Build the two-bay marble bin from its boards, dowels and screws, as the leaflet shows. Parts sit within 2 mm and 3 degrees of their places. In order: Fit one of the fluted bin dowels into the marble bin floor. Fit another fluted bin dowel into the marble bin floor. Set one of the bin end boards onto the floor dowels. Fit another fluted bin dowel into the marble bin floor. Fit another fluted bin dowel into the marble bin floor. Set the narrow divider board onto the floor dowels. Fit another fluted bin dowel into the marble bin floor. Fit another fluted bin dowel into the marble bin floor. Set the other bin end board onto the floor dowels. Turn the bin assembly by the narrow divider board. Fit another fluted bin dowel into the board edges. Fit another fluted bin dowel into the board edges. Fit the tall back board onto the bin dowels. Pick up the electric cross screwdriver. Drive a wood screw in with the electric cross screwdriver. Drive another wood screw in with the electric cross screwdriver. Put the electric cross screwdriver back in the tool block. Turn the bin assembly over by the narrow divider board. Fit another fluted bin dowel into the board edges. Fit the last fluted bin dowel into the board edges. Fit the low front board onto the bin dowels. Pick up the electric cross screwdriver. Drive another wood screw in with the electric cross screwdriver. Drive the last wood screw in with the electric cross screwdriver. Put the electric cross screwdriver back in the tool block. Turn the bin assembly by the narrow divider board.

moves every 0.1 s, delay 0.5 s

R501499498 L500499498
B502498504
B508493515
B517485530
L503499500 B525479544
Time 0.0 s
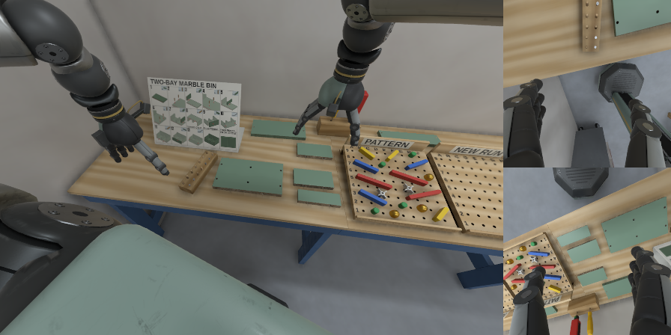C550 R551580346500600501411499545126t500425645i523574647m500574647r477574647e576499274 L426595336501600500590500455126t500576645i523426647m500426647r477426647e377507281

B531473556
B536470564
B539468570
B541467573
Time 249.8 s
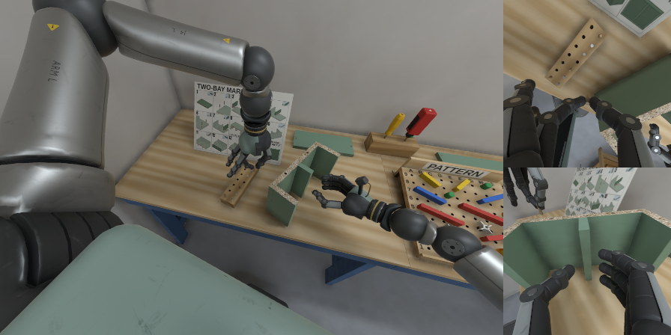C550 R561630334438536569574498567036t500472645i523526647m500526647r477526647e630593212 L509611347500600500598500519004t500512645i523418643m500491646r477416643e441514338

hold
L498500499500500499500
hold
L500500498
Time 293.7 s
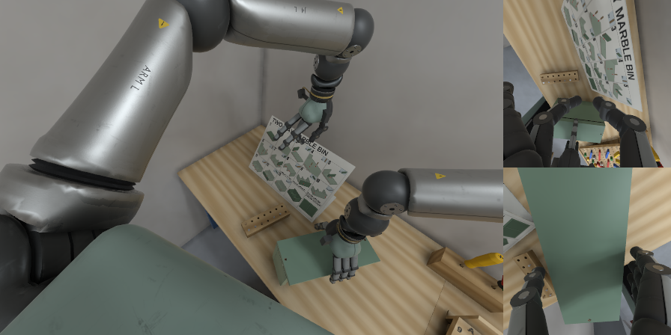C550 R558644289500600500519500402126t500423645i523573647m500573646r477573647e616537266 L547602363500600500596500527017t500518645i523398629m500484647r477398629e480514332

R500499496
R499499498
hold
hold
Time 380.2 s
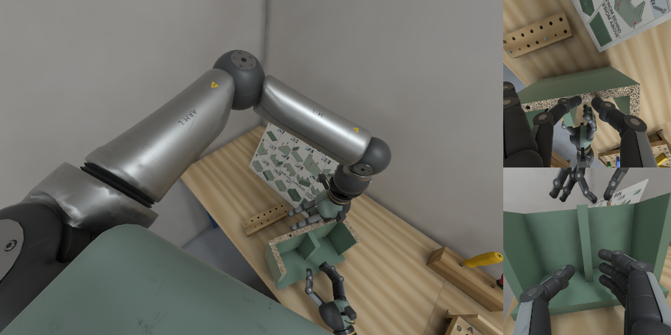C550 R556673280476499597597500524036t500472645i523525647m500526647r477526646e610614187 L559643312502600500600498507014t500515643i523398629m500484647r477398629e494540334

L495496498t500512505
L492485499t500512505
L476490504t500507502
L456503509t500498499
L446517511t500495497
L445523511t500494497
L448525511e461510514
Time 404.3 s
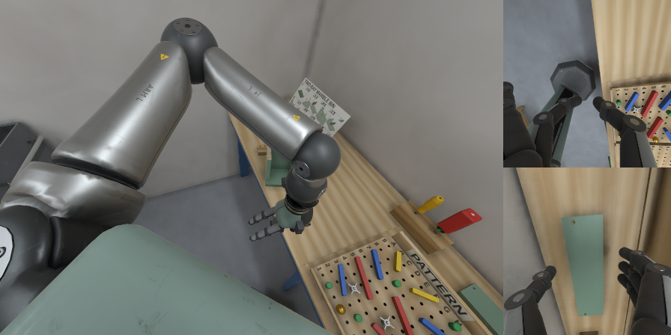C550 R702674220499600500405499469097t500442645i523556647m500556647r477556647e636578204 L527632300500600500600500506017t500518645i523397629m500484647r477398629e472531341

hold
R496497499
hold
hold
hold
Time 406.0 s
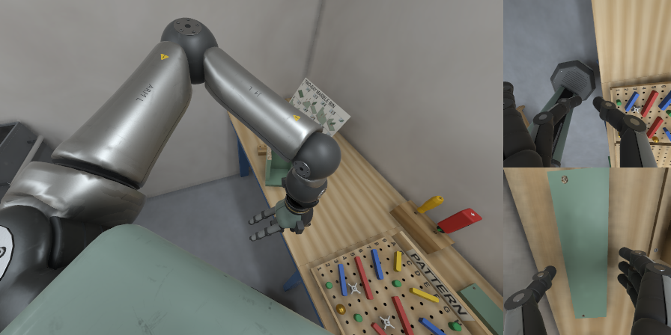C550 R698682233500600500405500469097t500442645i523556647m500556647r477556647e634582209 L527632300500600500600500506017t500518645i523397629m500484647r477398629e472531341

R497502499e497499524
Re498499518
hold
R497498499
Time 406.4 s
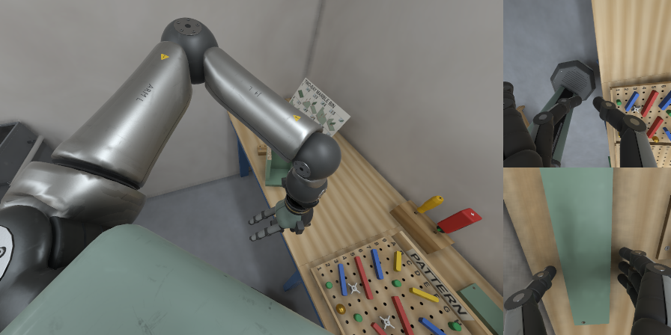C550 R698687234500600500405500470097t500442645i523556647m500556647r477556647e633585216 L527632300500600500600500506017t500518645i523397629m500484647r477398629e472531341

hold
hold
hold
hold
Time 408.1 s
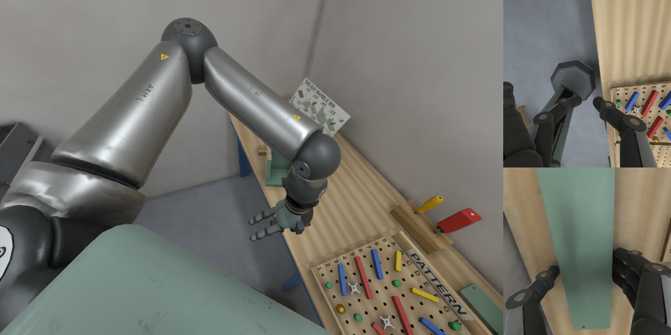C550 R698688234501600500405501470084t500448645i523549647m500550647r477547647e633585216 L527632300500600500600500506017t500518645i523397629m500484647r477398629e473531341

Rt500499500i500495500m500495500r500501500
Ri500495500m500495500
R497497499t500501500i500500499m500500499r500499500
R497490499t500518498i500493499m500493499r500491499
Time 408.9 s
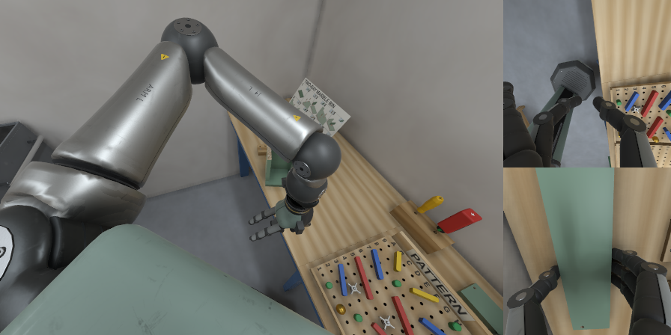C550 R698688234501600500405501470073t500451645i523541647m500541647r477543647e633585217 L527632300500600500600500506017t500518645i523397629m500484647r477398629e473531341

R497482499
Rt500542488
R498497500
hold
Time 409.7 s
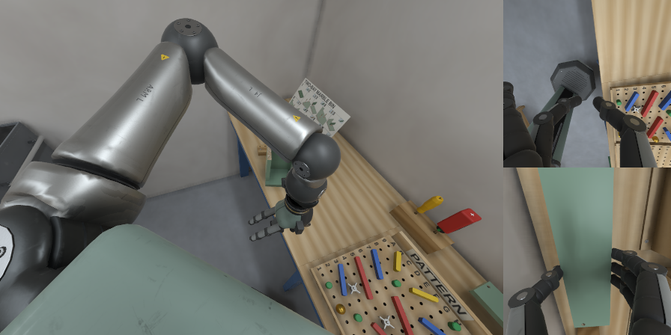C550 R698675234501600500405501470068t500455645i523541646m500541646r477542646e635579203 L527632300500600500600500506017t500518645i523397629m500484647r477398629e472531341

B523525483
B532534476
B538540472
B541543469
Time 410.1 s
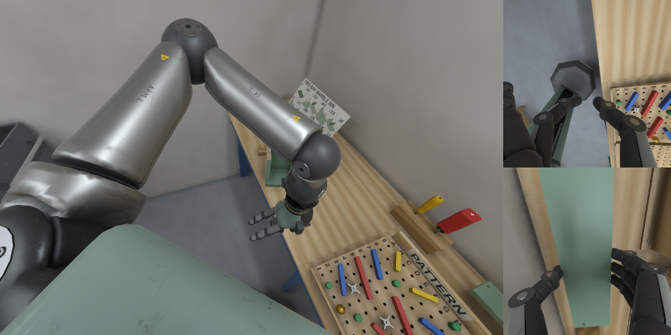C550 R698675235501600500405501470068t500455645i523541646m500541646r477541646e635579204 L527632300500600500600500506017t500518645i523397629m500484647r477398629e472531342

B542545468
B540542470
B537538472
B531532476
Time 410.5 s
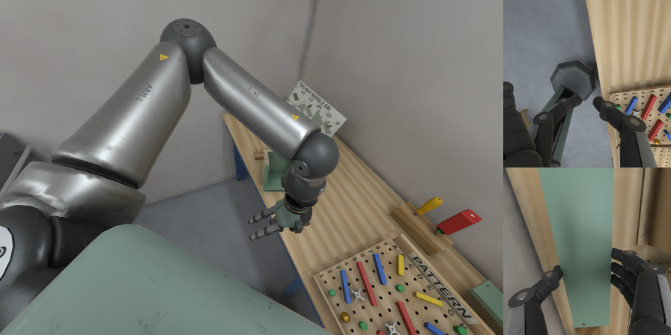C550 R697675236501600500405501470068t500455645i523541646m500541646r477541646e633580206 L526632302500600500600500506017t500518645i523397629m500484647r477398629e471531346

B522524482
B512513491
hold
hold
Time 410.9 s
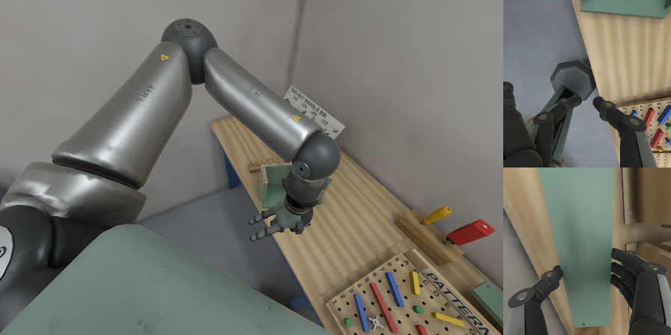C550 R698675234501600500405501470068t500455645i523541646m500541646r477541646e635579204 L527632300500600500600500506017t500518645i523397629m500484647r477398629e474531343

hold
hold
hold
hold
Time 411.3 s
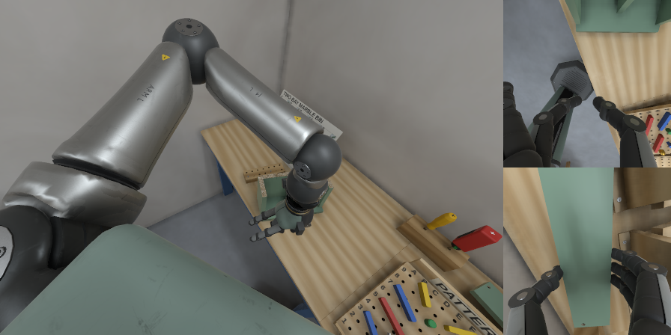C551 R698674233501600499405501470068t500455645i523541646m500541646r477541646e636579201 L527632299500600500600500506017t500518645i523397629m500484647r477398629e474531339

hold
hold
hold
hold
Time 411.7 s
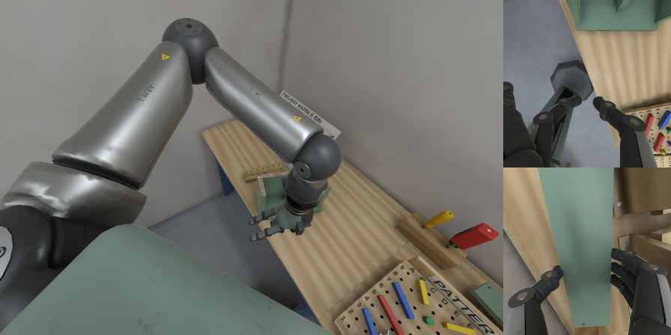C550 R698675235501600500405501470068t500455645i523541646m500541646r477541646e635580204 L527632300500600500600500506017t500518645i523397629m500484647r477398629e472531342

R498482502
R499467504
R502462506
R503465507
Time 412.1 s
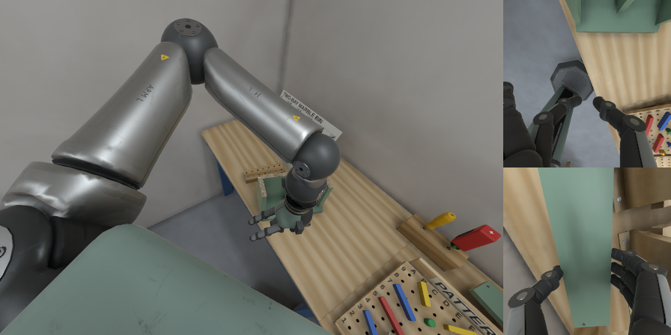C550 R698675234501600500405501470068t500455645i523541646m500541646r477541646e635579203 L527632300500600500600500506017t500518645i523397629m500484647r477398629e473531341

R504466509e504484513
R505465511e506475516
R506466512e505471519
R506466512e504471522
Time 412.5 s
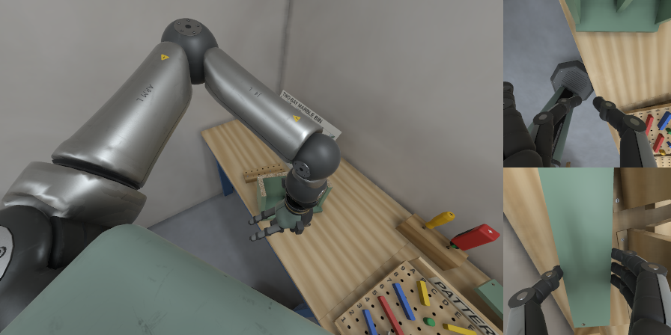C550 R698667235501600500405501470068t500455645i523541646m500541646r477541646e636575202 L527632300500600500600500506017t500518645i523397629m500484647r477398629e472531341

R506465514e502472527
R505462518e500471531
R503460521499500499500e499469533
R497458526e498469528
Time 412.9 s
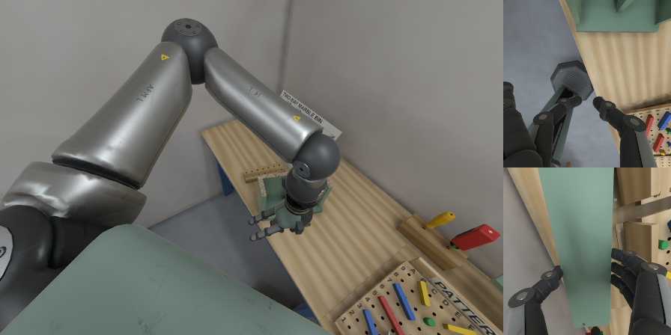C550 R701653240501600500405501470068t500455645i523541646m500541646r477541646e639566206 L527632300500600500600500506017t500518645i523397629m500484647r477398629e472531341

R483461533e498470513
R469467537e498474501
R459475537e498479497
R454483535e498484498
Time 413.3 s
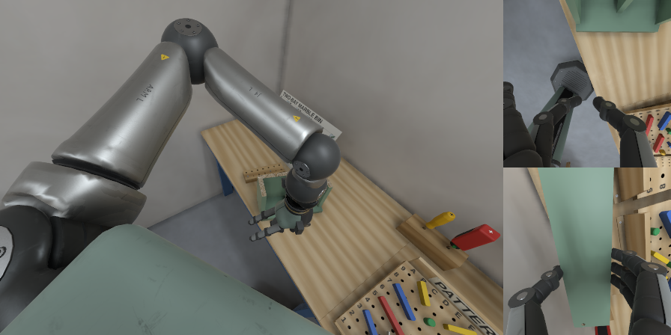C550 R704639247500600500405500470068t500455645i523541646m500541646r477541646e639552216 L527632300500600500600500506017t500518645i523397629m500484647r477398629e472530341

R450488535e498487502
R449491535500500500500e497486506
R448495534e496486511
R448496532e496489514
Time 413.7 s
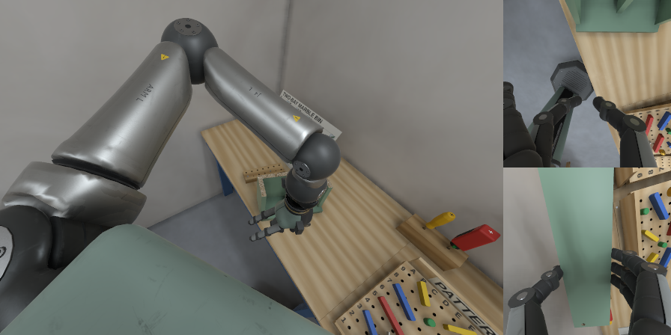C550 R696625262501600500405501470068t500455645i523541646m500541646r477541646e639541217 L527632300500600500600500506017t500518645i523397629m500484647r477398629e472531341

R447497531e496493517
R447498531e494491523
R447499531500502500500e492489526
R447498531500505500500e491492529
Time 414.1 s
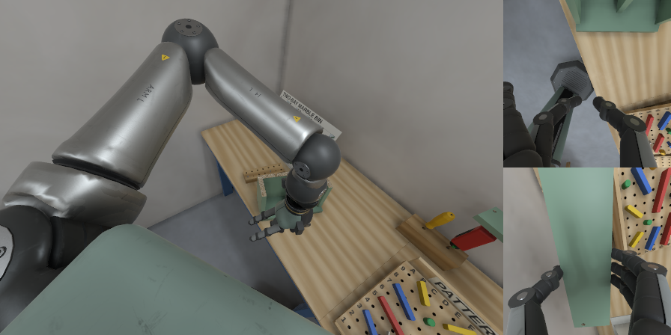C550 R676621278501600499405501470068t500455645i523541646m500541646r477541646e638535217 L527632300500600500600500506017t500518645i523397629m500484647r477398629e473531341

R447498532501510500500e491497530
R446498532501514500500e487492534
R448498531501517501500e484490536
R447497531501519501500e482495538
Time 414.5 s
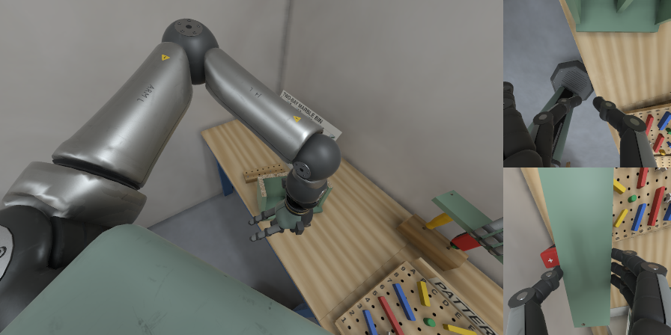C550 R654621292501600499405501470068t500455645i523541646m500541646r477541646e636531225 L527632300500600500600500506017t500518645i523397629m500484647r477398629e473531341

R447499530500520500500e481499538
R448498531500522500500e476495540
R448498531501523500500e474496539
R447498531501524500500e472501539
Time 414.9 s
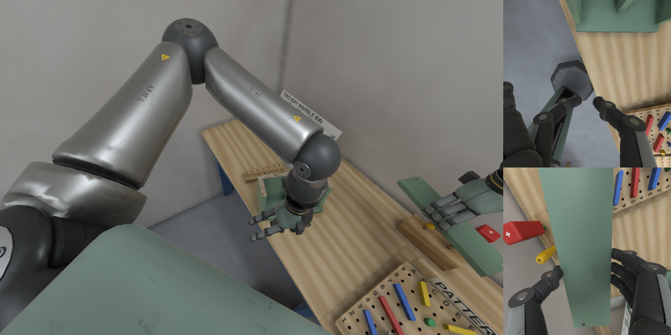C550 R632621307502600500401502486068t500455645i523541646m500541646r477541646e631527239 L527632300500600500600500506017t500518645i523397629m500484647r477398629e473531341

R447498530501525500500e467498539
R448498531500526500500e464499537
R448498531501526500500e462503536
R447499531501526500500e457502535
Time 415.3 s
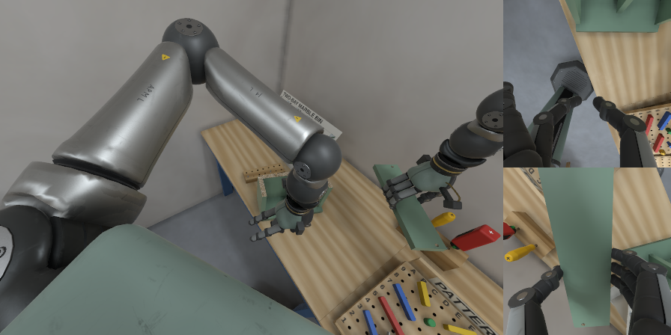C550 R610621321501600499402501518068t500455645i523541646m500541646r477541646e622526255 L527632300500600500600500506017t500518645i523397629m500484647r477398629e473531340

R448498530501525500500e455504533
R447498529501525500500e452506531
R446499526500524500500e449506527
R444498522501523500500e449508524
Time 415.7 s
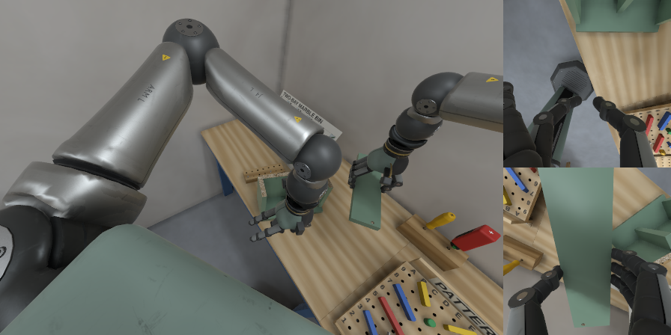C550 R588620335501600499415501553068t500455645i523541646m500541646r477541646e607526271 L527632300500600500600500506017t500518645i523397629m500484647r477398629e473531340

R442498512501522500500e455506517
R444500496501520500500e468502510
R454503475501518500500e492497501
R467511463501517500500e506498498
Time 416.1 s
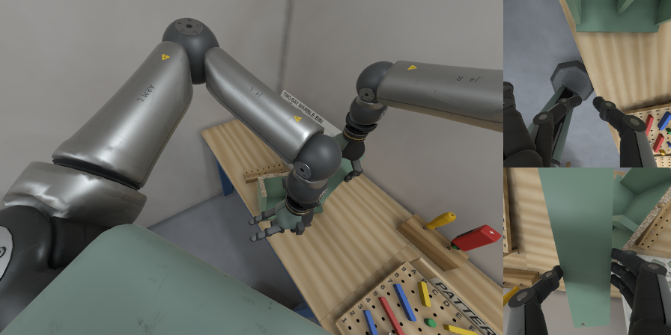C550 R566620349501600499441501581068t500455645i523541646m500541646r477541646e587527284 L527632300500600500600500506017t500518645i523397629m500484647r477398629e474531340

R480525466500514501500e509509500
R490532479500510501500
R496529490
R498518497500502500500
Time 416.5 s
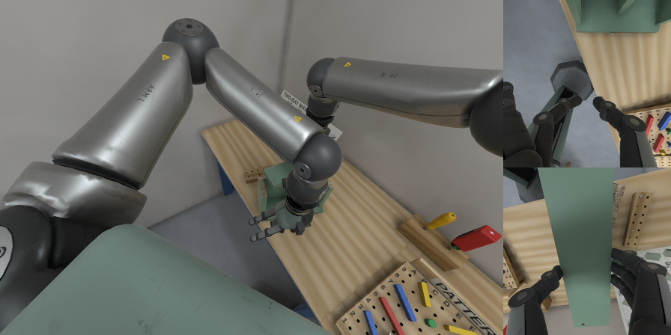C551 R542621352501600500468501595068t500455645i523541646m500541646r477541646e575528288 L527632299500600500600500506017t500518645i523397629m500484647r477398629e474531340

hold
R500500498
hold
hold
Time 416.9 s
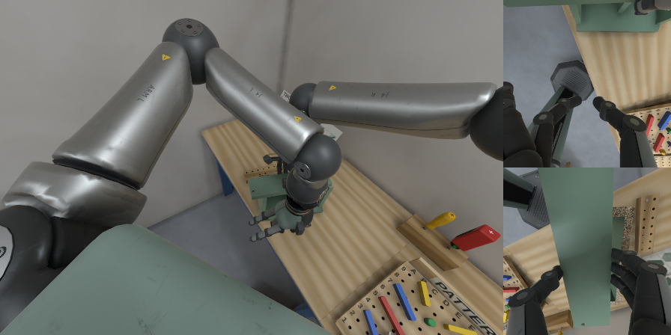C550 R534630342500600500486500599068t500455645i523541646m500541646r477541646e577531289 L527632300500600500600500506017t500518645i523397629m500484647r477398629e474531341

hold
hold
R501499499
R502499498
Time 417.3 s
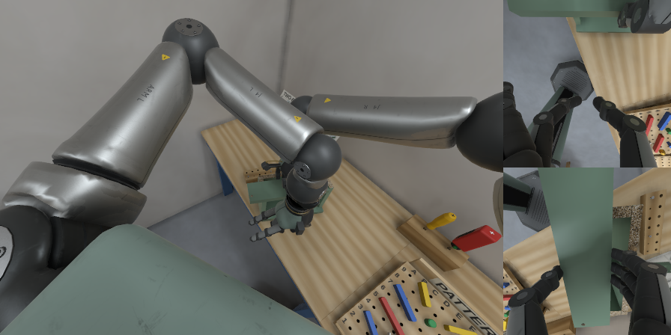C550 R533635341500600500487500599068t500455645i523541646m500541646r477541646e578534289 L527632299500600500600500506017t500518645i523397629m500484647r477398629e474531340

hold
R501498498
hold
hold
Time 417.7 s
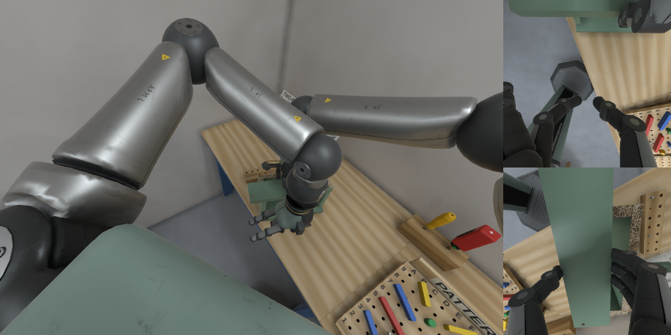C550 R533635341500600500487500599068t500455645i523541646m500541646r477541646e577535289 L527632300500600500600500506017t500518645i523397629m500484647r477398629e474531340

R498497502501499501500
R496495504501497501500
R495495504501496500500
R495496504501497500500
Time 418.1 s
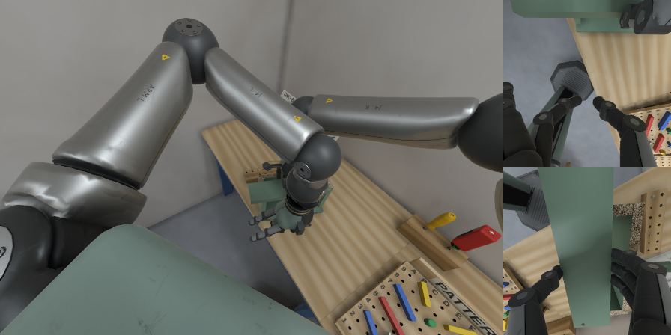C550 R534636341500600500487500599068t500455645i523541646m500541646r477541646e578535289 L527632300500600500600500506017t500518645i523397629m500484647r477398629e474531340

R497497502
hold
hold
hold
hold
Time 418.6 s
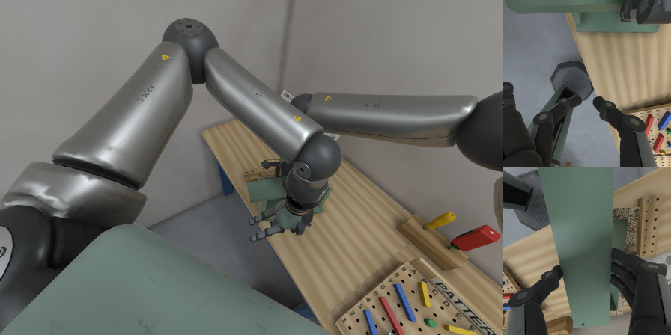C550 R532634343500600501483499599068t500455645i523541646m500541646r477541646e576534290 L527632300500600500600500506017t500518645i523397629m500484647r477398629e474531340

R500498498
hold
R500498498
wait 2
R507501507
R514503516500501500500
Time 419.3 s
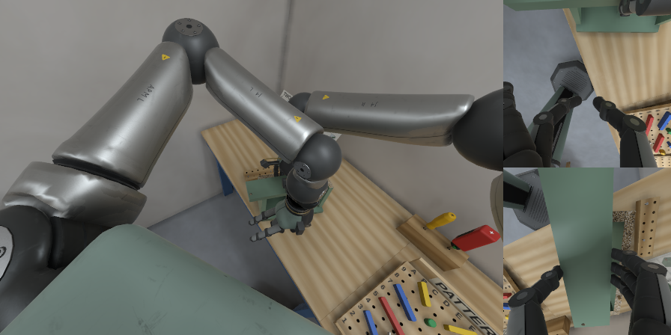C550 R532634343499600501483499598068t500455645i523541646m500541646r477541646e576534290 L527632300500600500600500506017t500518645i523397629m500484647r477398629e474531340

R517505520500502500500
R517505521501502500500
R516505520501502500500
R515504518501502500500e490506503
R511503511
R506501506
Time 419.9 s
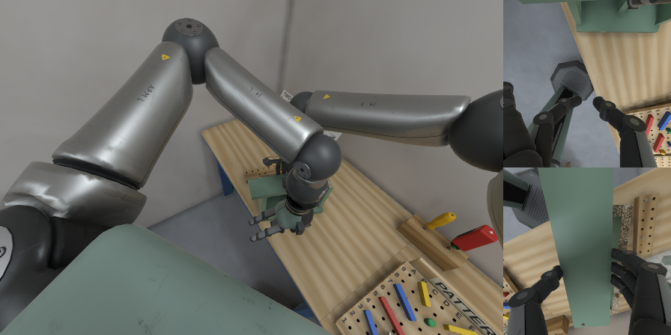C550 R535635347499600501483499599068t500455645i523541646m500541646r477541646e575535290 L527632300500600500600500506017t500518645i523397629m500484647r477398629e474531340

R502501501
R501500499500501500500
hold
hold
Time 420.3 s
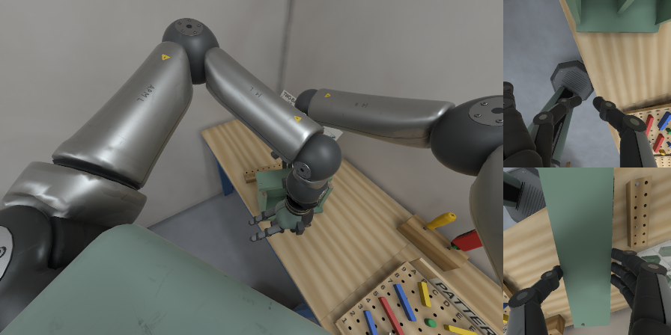C550 R543638356499600502487498599068t500455645i523541646m500541646r477541646e572539291 L527632299500600500600500506017t500518645i523397629m500484647r477398629e474531340

hold
R500499498
R501501499500499500500
R501502499
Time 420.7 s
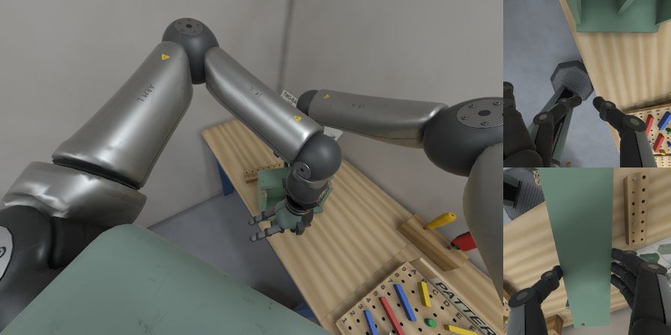C550 R544639358499600502487498599068t500455645i523541646m500541646r477541646e571539292 L527632299500600500600500506017t500518645i523397629m500484647r477398629e474531340

R500502499
R500501499
R500501498
R500501498
R500502498
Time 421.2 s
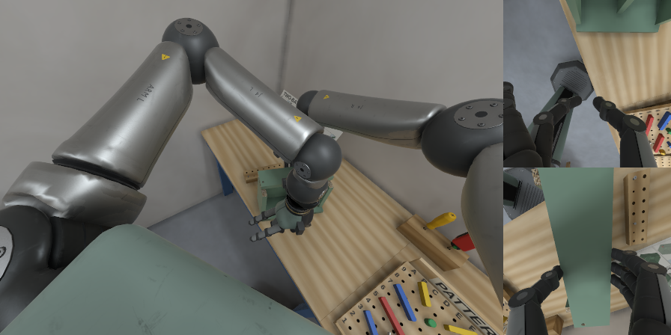C550 R544640358499600501487498599068t500455645i523541646m500541646r477541646e571540292 L527632300500600500600500506017t500518645i523397629m500484647r477398629e474531340

R500502498
R500502498
R500503498
R500504498
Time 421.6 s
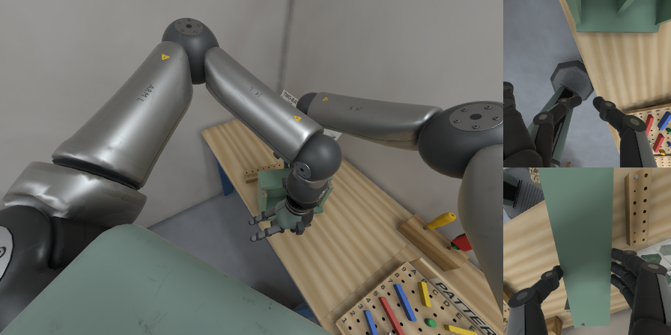C550 R544641358499600502487498599068t500455645i523541646m500541646r477541646e571541292 L527632300500600500600500506017t500518645i523397629m500484647r477398629e474531340

R499505498
R499506498
R499507498
R500498498
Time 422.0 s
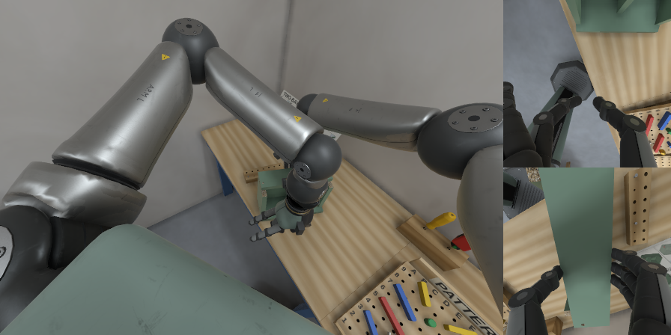C550 R544642359499600502487498599068t500455645i523541646m500541646r477541646e571542292 L527632300500600500600500506017t500518645i523397629m500484647r477398629e474531340

hold
R500498499500500500500
hold
hold
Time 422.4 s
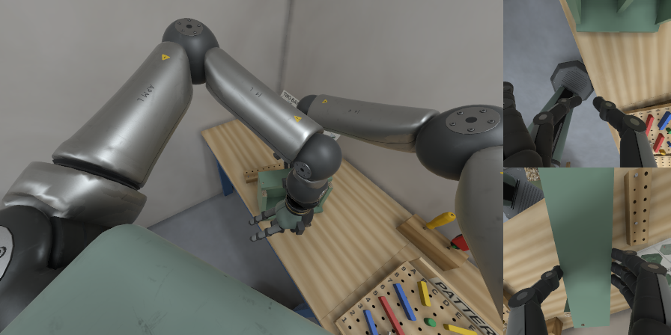C550 R544643359499600502487498599068t500455645i523541646m500541646r477541646e571542293 L527632300500600500600500506017t500518645i523397629m500484647r477398629e474531341

hold
R499499498t500531494i500482498m500483498r500482497
R499500498500501500500t500509500i500495500m500495500r500495500
R499499498499500500500t500499500i500501500m500501500r500501500
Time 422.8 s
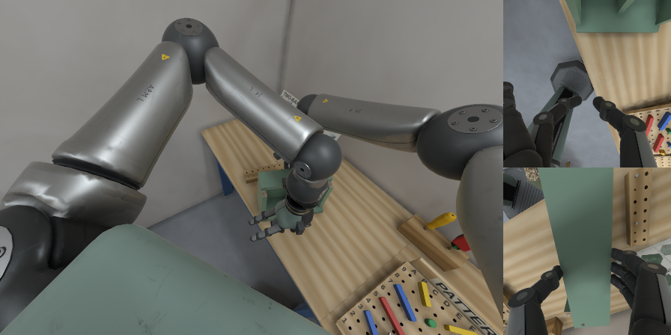C550 R544642358499600502487498599068t500455645i523541647m500541646r477541647e571542292 L527632300500600500600500506017t500518645i523397629m500484647r477398629e474531340

hold
R499500498500499500500t500499500i500501500m500501500r500501500
R500499498i500501500m500501500r500501500
R500494498499500499500t500498500i500503500m500503500r500503500
R500490498498500499500t500494500i500508500m500507500r500507500
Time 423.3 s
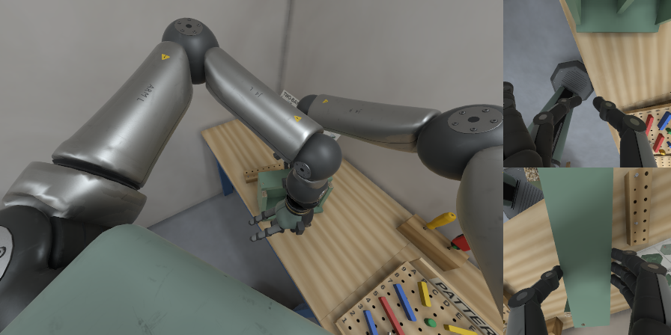C550 R544642358499600502488498599069t500455645i523541647m500542646r477542647e571542292 L527632300500600500600500506017t500518645i523397629m500484647r477398629e474531340

R500488497t500491500i500510500m500509500r500509500
R501488495t500494500i500507500m500507500r500507500
R502492489t500497500
R503495482
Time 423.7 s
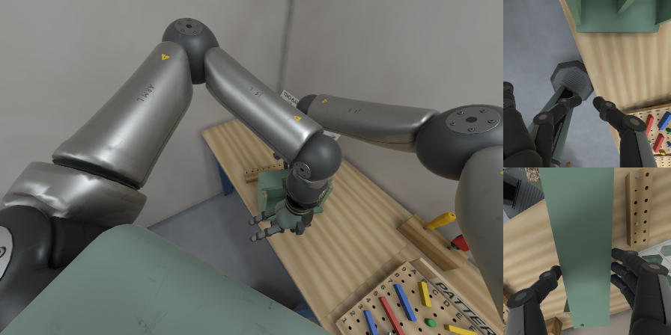C550 R544642358499600501486499599074t500452645i523544647m500544647r477544647e570542292 L527632300500600500600500506017t500518645i523397629m500484647r477398629e474531340

R503498482
R503499485
R501499490
R500499494
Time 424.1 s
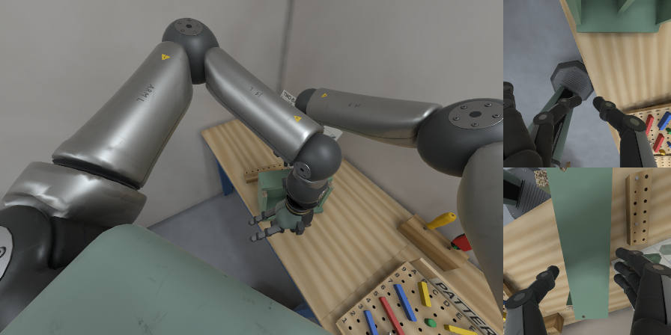C550 R544638357500600500486500599088t500446645i523552647m500551647r477551647e570539292 L527632300500600500600500506017t500518645i523397629m500484647r477398629e474531340

hold
hold
hold
R501502499
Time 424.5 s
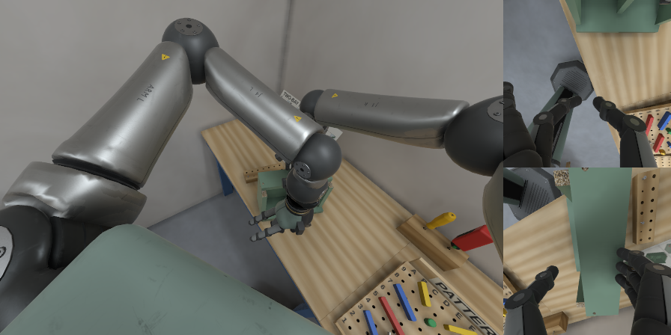C550 R545637351500600500486500599089t500446645i523552647m500552647r477552647e578537290 L527632300500600500600500506017t500518645i523397629m500484647r477398629e474531340

R501505500
R501506499
R500506497
R500507496
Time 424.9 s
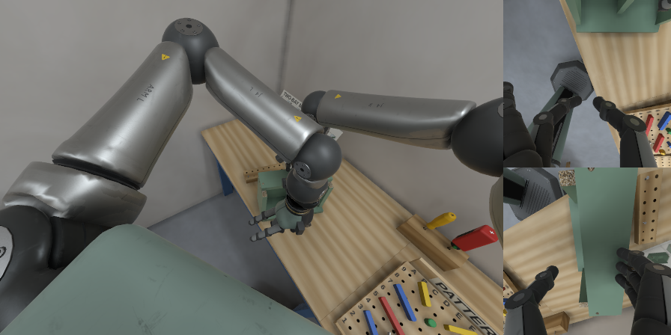C550 R545637350500600500486500599089t500446645i523552647m500552647r477552647e578537290 L527632300500600500600500506017t500518645i523397629m500484647r477398629e474531340

R500510496
R500512496
R500514496
R500516495
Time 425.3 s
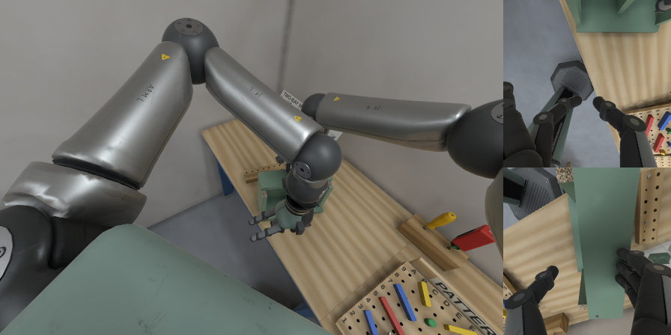C550 R545639350500600501486499599089t500446645i523552647m500552647r477552647e578538290 L527632300500600500600500506017t500518645i523397629m500484647r477398629e474531340

R501517495i500499501
R501516495m500499501r500499501
hold
Ri500498501m500498501r500498501
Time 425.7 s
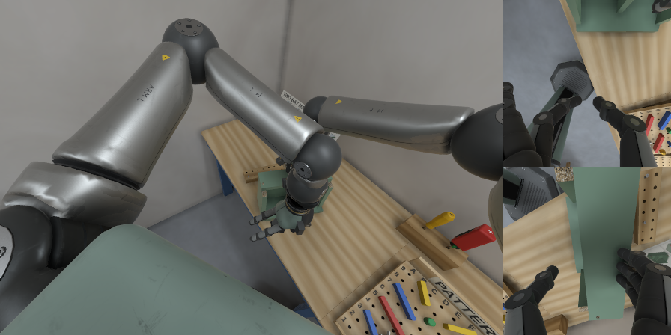C550 R545641351500600503487497599090t500446645i523553646m500553646r477553646e580539291 L528632300500600500600500506017t500518645i523397629m500484647r477398629e474531341

hold
R500512496t500501500i500496501m500496501r500496501
R500501499t500505500i500493501m500493501r500493501e480499506
R502487502t500508500i500490501m500490501r500490501
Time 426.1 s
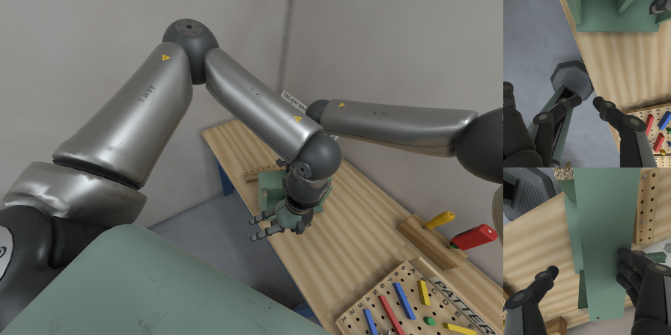C550 R545641351499600506487494599090t500446645i523554646m500554646r477554646e582540291 L528632300500600500600500506017t500518645i523397629m500484647r477398629e474531342

R517477499495495499500t500511500i500487500m500488500r500487500
R533473490497490499500i500490500m500490500r500490500
R547481481498486499500t500507500i500495500m500495500r500495500
R554490476499484500500t500505500i500497500m500496500r500497500e536484480
R557495476499481500500t500498500i500497500r500497500e537485477
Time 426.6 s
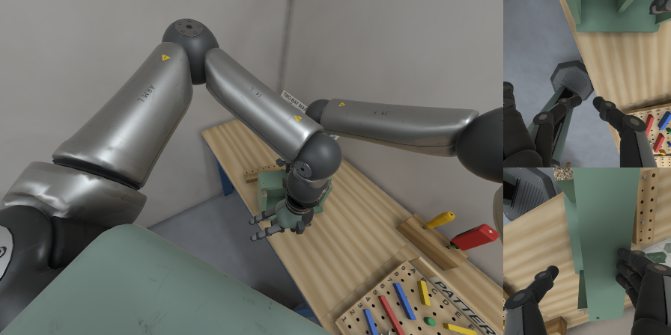C550 R545640351499600503486497599085t500448645i523550647m500550647r477550646e579538290 L528632300500600500600500506017t500518645i523397629m500484647r477398629e474531341

R556496477499479500500t500513499i500490499m500490499r500490499e534487476
R553496479500478500500t500502500i500499500m500499500r500499500e531489476
R554495478500477500500t500510499i500496500m500496500r500496500e534497474
R553494478500476500500t500498500i500504500m500504500r500504500e535505473
